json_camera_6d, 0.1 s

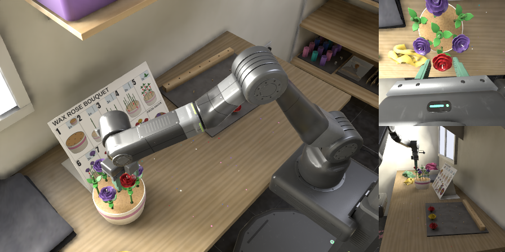R -182 154 1103, 0 65 76, 65 -57 50, 56. Base. Camera 1988, 0 -65 -76
{"arm": {"position": [-0.182, 0.154, 1.103], "rotation": [-0.759, -0.493, 0.425, 0.651, -0.574, 0.497], "gripper": 0.056}, "base": [0.000, 0.000, 0.000]}

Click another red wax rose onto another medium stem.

{"arm": {"position": [-0.181, 0.144, 1.092], "rotation": [-0.759, -0.493, 0.425, 0.651, -0.574, 0.497], "gripper": 0.056}, "base": [0.000, 0.000, 0.000]}
